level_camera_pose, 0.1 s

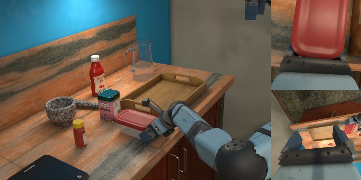R 427 229 1124, 0 100 0, -58 0 -81, 94. L 19 623 977, -58 70 42, 59 0 81, 78. Camera 647, -3 41 91, 100 6 0
R607557531500600500442500419094 L505656494442570542559500581078

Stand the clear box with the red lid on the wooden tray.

L505654494442570542559500581062
